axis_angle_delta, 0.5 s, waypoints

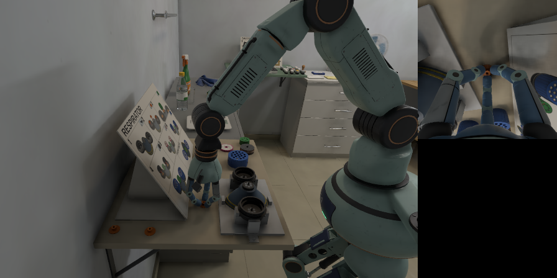R 438 177 15, 1 1 -100, 86 -50 0, 10, tips 0 -13 146, 12 8 147, -11 6 145. Base. Camera 322 717 499, 18 -87 -46, -98 -21 3

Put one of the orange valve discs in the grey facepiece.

position: -0.1 0.0 0.7; rotation: -0.51 0.86 -0.04 0.2; gripper: 0.0; thumb: 0.0 0.4 -0.2; index: -0.7 -0.4 -0.3; middle: 0.3 -0.1 -0.1
base: -0.1 0.0 0.0
